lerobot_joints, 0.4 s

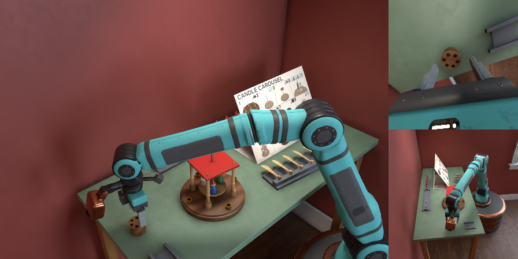R joints -51 22 82 -1 76 -26, 577 625 81, 1 -1 -100, -97 23 -1, 76. Camera -178 1022 961, 63 -55 -56, -68 -74 -4
{"j1.pos": -50.7, "j2.pos": 21.7, "j3.pos": 81.9, "j4.pos": -0.8, "j5.pos": 76.0, "j6.pos": -25.7, "grip.pos": 69}

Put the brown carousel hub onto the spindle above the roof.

{"j1.pos": -50.2, "j2.pos": 23.2, "j3.pos": 82.2, "j4.pos": -0.3, "j5.pos": 74.5, "j6.pos": -24.4, "grip.pos": 69}
